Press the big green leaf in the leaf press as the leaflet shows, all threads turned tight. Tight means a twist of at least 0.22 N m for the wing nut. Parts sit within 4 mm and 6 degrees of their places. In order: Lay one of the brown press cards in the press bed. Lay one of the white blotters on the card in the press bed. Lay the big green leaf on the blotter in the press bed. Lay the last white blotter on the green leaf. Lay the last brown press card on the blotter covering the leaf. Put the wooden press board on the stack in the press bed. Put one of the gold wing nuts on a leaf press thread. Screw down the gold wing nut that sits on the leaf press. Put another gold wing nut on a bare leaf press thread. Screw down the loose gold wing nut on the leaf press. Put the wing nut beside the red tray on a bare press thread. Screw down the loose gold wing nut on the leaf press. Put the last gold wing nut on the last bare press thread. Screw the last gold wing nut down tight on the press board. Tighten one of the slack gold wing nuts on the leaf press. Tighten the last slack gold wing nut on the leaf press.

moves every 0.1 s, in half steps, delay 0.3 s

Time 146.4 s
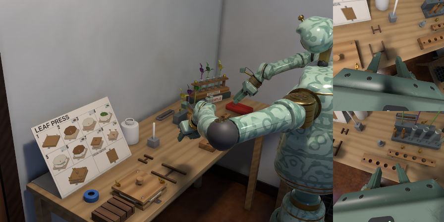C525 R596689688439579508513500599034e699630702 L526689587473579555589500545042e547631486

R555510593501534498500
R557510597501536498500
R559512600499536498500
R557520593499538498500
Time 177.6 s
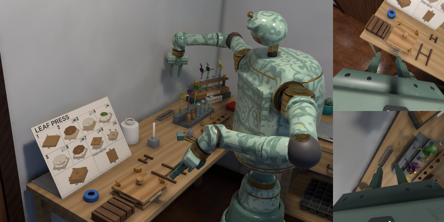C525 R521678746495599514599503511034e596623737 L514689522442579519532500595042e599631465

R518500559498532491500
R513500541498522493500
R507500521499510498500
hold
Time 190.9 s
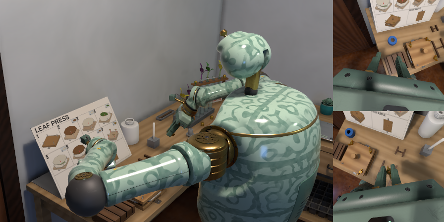C525 R508695593448586500494496600014e602641625 L444689512474579555590500543042e463631410

R469534404505472481500
R466534399505470481500
R469534404505470481500
R470534408505472481500
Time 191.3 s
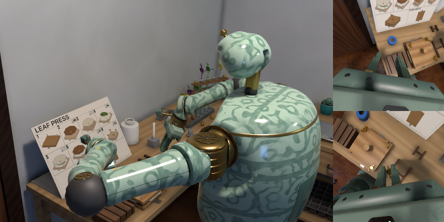C525 R502703573461592495473494596014e580645621 L444689512474579555590500543042e463631410

R472532409505472483500
R471532411505472483500
R474538418505474483500
R478542425504476485500
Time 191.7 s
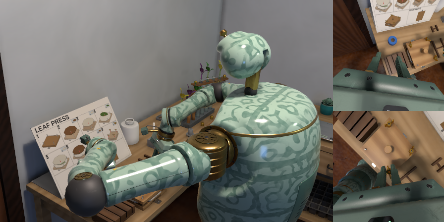C525 R495711553477597492452496588014e558648610 L444689512474579555590500543042e463631410

R485534450503482488500
R491524473502488494500
R497512489501494498500
hold
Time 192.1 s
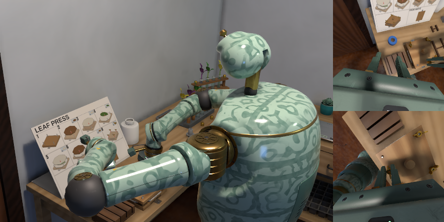C525 R490719538490599492437499578014e544651596 L444689512474579555590500543042e463631410

hold
hold
hold
hold
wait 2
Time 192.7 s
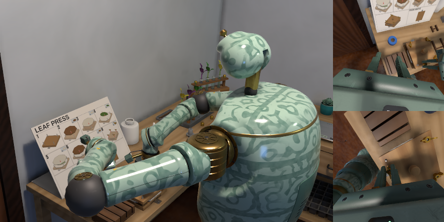C525 R490720537491599492435500576014e543652594 L444689512474579555590500543042e463631410

R497504495
R491510487
R485514479
R483516479
R488514484
R494510492
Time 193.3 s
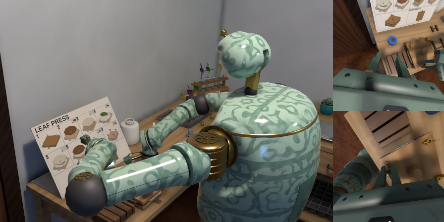C525 R488722534491599492435500576014e541654591 L444689512474579555590500543042e463631410

R499510498
R500512500500504500500
R500512500500512500500
R499510502500522500500
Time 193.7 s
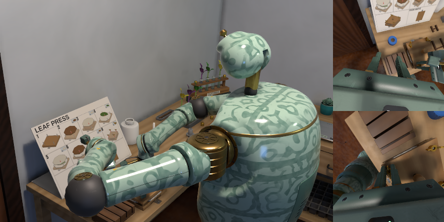C525 R486725532491599492435500576014e540656588 L444689512474579555590500543042e463631410

R501508502498530499500
R501506502500534500500
R501502502500528500500
R502498501500518500500
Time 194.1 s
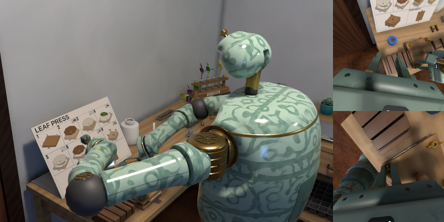C525 R486726532490599493447500585014e540656588 L445689512474579555590500543042e463631410

R502494501
R502490501
hold
R502488501
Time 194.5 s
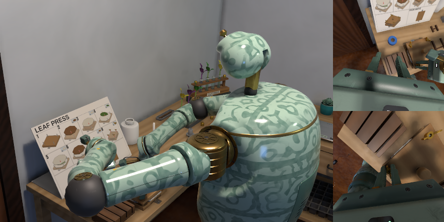C525 R486726532489599495460500591014e540656588 L444689512474579555590500543042e463631410

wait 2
R502488501500502500528
hold
R502494501
hold
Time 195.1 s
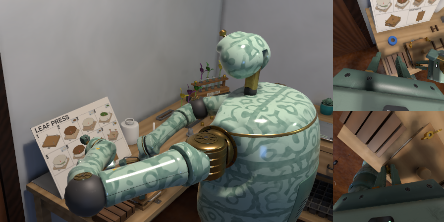C525 R486726532489599495460500592031e540655588 L444689512474579555590500543042e463631410

R500502500501494498500
R504502501503488497500
R506502502506478493500
R508504502508464488500
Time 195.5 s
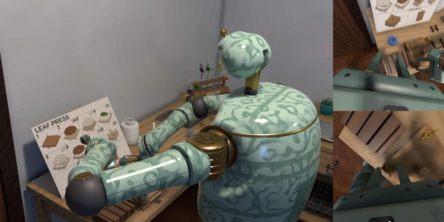C525 R486725533490599495459500591042e540655588 L444689512474579555590500543042e463631410

R508506502508462488500
R506504502507470490500
R514502502504484495500
R529500502501494498500
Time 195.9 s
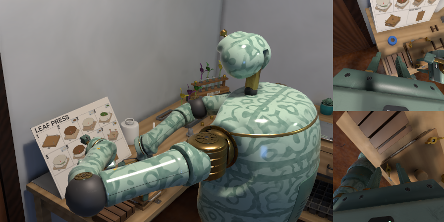C525 R487726533498600499438500578042e538654585 L444689512474579555590500543042e463631410

R534498504
R529498502
R526500491
R527500479
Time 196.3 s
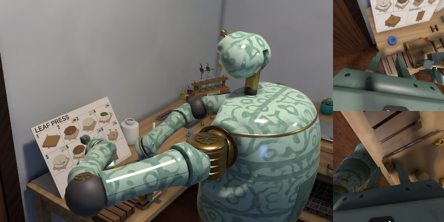C525 R492726534500600500434500575042e539654587 L444689512474579555590500543042e463631410

R523500471
R513498470
R492498469
R467500462
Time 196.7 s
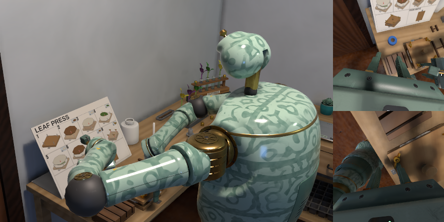C525 R497726530500600500434500575042e539654587 L444689512474579555590500543042e463631410

R458500465
R466498480
R474498505
R474498524
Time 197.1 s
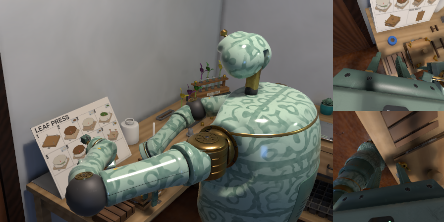C525 R492726523500600500434500575042e535655580 L444689512474579555590500543042e463631410

R479498531
R489498530
R508500531
R531500538
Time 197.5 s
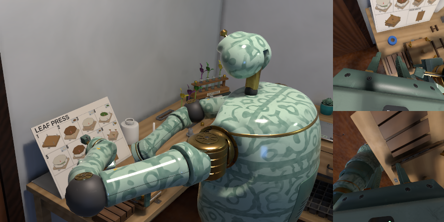C525 R487726526500600499434501575041e535655579 L444689512474579555590500543042e463631410

R542500535
R536500519
R528500496
R527500477
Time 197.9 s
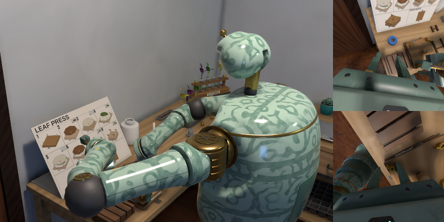C525 R492726533500600500434500575042e539655586 L444689512474579555590500543042e463631410

R523500469
R515500469
R494498469
R469498462
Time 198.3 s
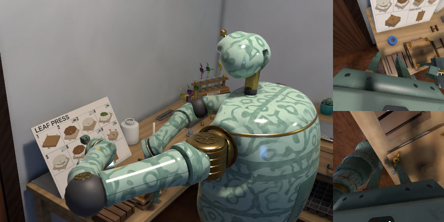C525 R497726530500600500434500575042e539655587 L444689512474579555590500543042e463631410

R458498465
R466498480
R474498505
R474500524
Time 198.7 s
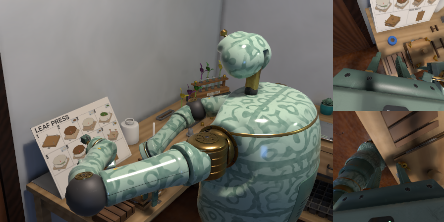C525 R492726523500600500434500575042e535655580 L444689512474579555590500543042e463631410

R479500531
R487498530
R507498533
R533500538
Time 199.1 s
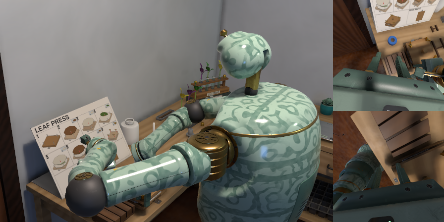C525 R487726526500600499434501575041e535655579 L444689512474579555590500543042e463631410

R542500535e522490546
R536500519
R528498496
R527500477
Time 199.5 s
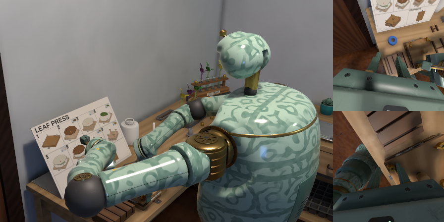C525 R492726534499600500434500575042e538654586 L444689512474579555590500543042e463631410

R523500469
R515500471
R494498469
R469498462
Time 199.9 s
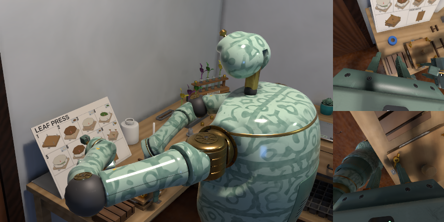C525 R497726530500600500434500575042e539654587 L444689512474579555590500543042e463631410

R460500466
R466500480
R474498503
R474498524
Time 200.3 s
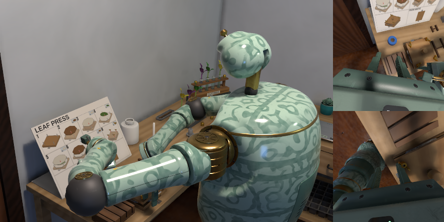C525 R492726524500600500434500575042e535654580 L444689512474579555590500543042e463631410

R477498531
R487498530
R508498531
R533500537
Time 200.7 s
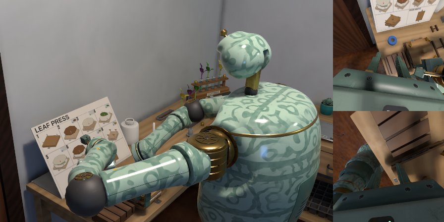C525 R487726526500600499434501575041e534654579 L444689512474579555590500543042e463631410

R543500533
R536500519
R528498498
R527500479
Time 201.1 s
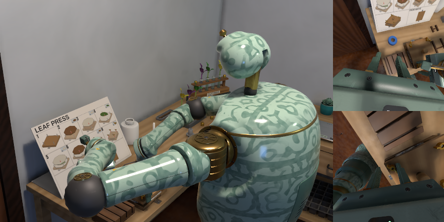C525 R491726533499600500434500575042e538654586 L444689512474579555590500543042e463631410

R523500469
R515500471
R494498469
R469498462
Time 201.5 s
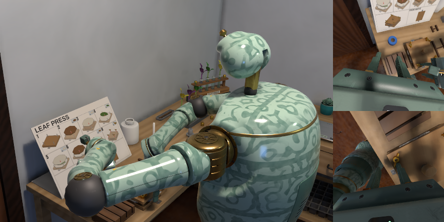C525 R497726530500600500434500575042e539654587 L444689512474579555590500543042e463631410

R460498466
R466498480
R474500503
R474500524
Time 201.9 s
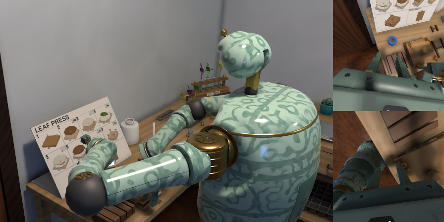C525 R492726524500600500434500575042e535655580 L444689512474579555590500543042e463631410

R479500531
R487500530
R496498522
hold
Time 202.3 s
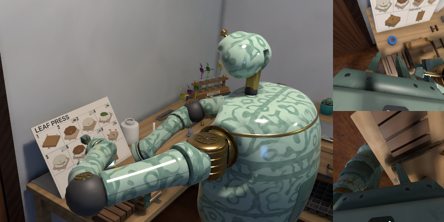C525 R487726526500600499434501575041e535655579 L444689512474579555590500543042e463631410

hold
hold
R522500519
R538500534
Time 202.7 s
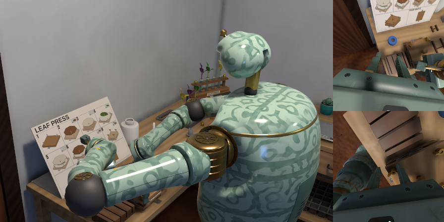C525 R487726529500600500434500575042e535655580 L444689512474579555590500543042e463631410

R525502528
R501502511
R484502498
R481502495
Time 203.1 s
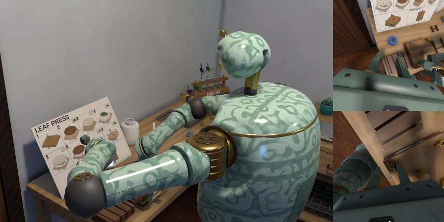C525 R491726534499600500434500575042e538654586 L444689512474579555590500543042e463631410

R488502497
R496500499
hold
hold
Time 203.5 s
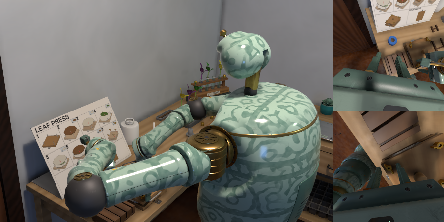C525 R488727533500600500434500575042e537655584 L444689512474579555590500543042e463631410

R500498500502500501460
R500498500500500500460
R502500501500500500479
hold
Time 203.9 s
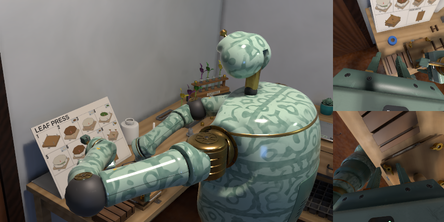C525 R488727533500600500434500575014e537655583 L444689512474579555590500543042e463631410

R500500500500502500500
R500500500500520500500
R500500500500540500500
R500500500500562500500
R501500498500578500500
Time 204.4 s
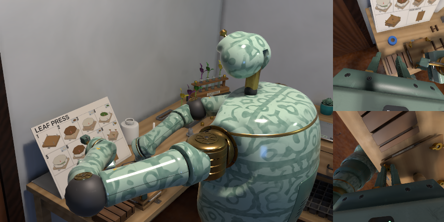C525 R488727533500600500436500577013e537655583 L444689512474579555590500543042e463631410

R501500498500582500500
R501500498500582500500
R501500498499584502500
R502500499499584502500
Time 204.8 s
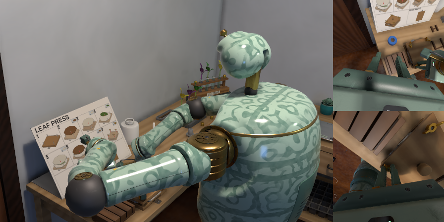C525 R488727533500600500479500598013e536653583 L444689512474579555590500543042e463631410

R501500498500572500500e496484501
R501500498500556500500
R501500498500532500500
hold
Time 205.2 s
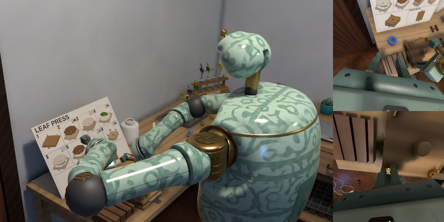C525 R488727533500600500537500593013e536651584 L444689512474579555590500543042e463631410

hold
R501500498500524500500
R501500498500548500500
R501500498500566500500
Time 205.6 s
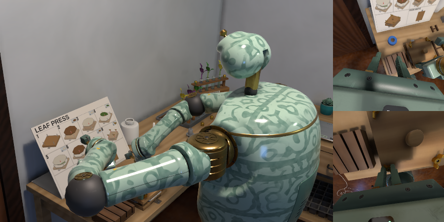C525 R488727533500600500554500584013e535650583 L444689512474579555590500543042e463631410

R501500498500576500500
R501500498499582502500
R501500498499582502500
R501498498500574500500
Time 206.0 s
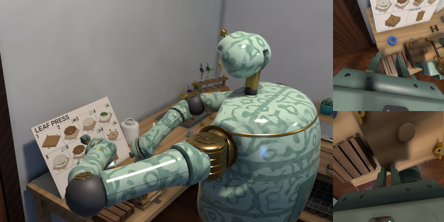C525 R488727533500600501579499561014e535649583 L444689512474579555590500543042e463631410

R501498498500562500500
R501498498500538500500
hold
hold
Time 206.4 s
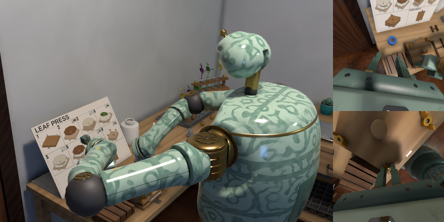C525 R488727533500600500599500514014e534647583 L444689512474579555590500543042e463631410

R501498498500506500528
hold
R501498498500506500500
hold
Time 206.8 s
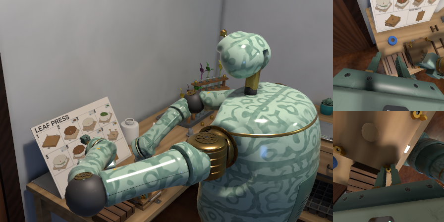C525 R488727533500600500600500504014e534647583 L444689512474579555590500543042e463631410

R499498502
R499486502
R501470504500498500500
R499458516500488500500
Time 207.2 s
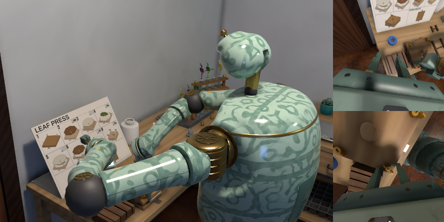C525 R488727533500600500600500502042e534647583 L444689512474579555590500543042e463631410

R499454533500474500500
R497466555500460500500
R494480571500450500500
R492490579500444500500
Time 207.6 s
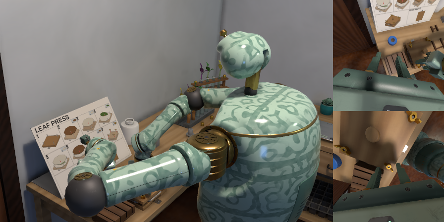C525 R487720536500600500600500508042e535642587 L444689512474579555590500543042e463631410

R494494579500444500500
R494498579501444498500
R494502579501442498500
R495508577500444500500
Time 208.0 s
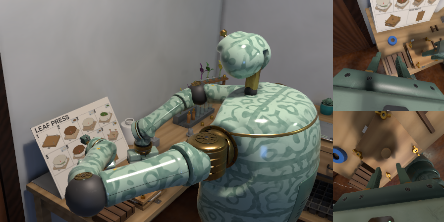C525 R486716551500600500590500544042e541643596 L444689512474579555590500543042e463631410

R496508574500446500500
R497506555502460501500
R496502534502474501500
R498500514500486500500
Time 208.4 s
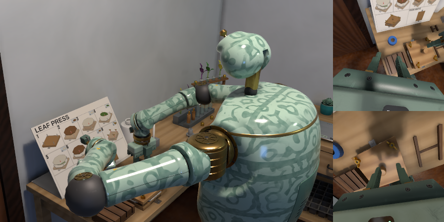C525 R484717567500600500565500576042e547646601 L444689512474579555590500543042e463631410

R500500506
hold
hold
hold
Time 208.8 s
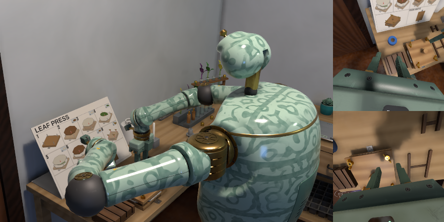C525 R484718574501600500550500587042e548647602 L444689512474579555590500543042e463631410

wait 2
R493508502500492500500
R488518507500484500500
R485526508500478500500
R483528508499478502500
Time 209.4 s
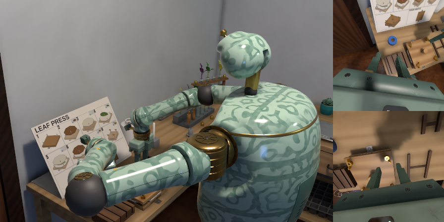C525 R483718574501600500550500587042e548647602 L444689512474579555590500543042e463631410

R490530506499486502500
R497526503
R500518500
R500508500502500501500
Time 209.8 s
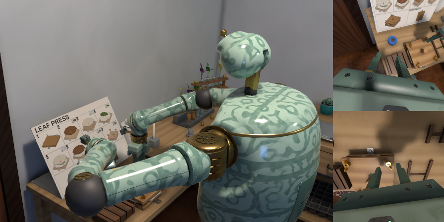C525 R480724576500600500537500593042e547651599 L444689512474579555590500543042e463631410

hold
hold
hold
R500498500500500500460
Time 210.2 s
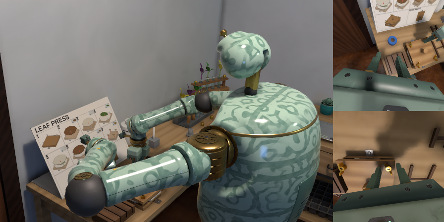C525 R480727576500600500536500593042e546653598 L444689512474579555590500543042e463631410

R500498500500500500460
R500500500500500500460
R502500501
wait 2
R500498500500500500478
hold
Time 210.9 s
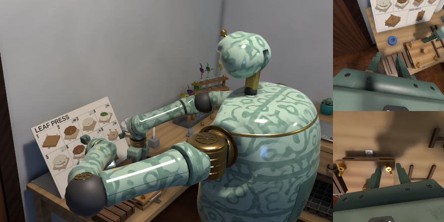C525 R480727576500600500536500593037e546653598 L444689512474579555590500543042e463631410

R500498500500508500500e498492501
R500498500500524500500e498490501
R500498500500542500500
R500498500500558500500
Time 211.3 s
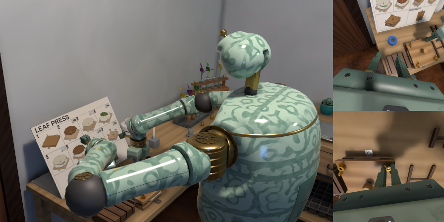C525 R480727576500600500536500593013e546652598 L444689512474579555590500543042e463631410

R502498499500570500500
R502498499500578500500
R502498499500580500500
R502498499502578501500
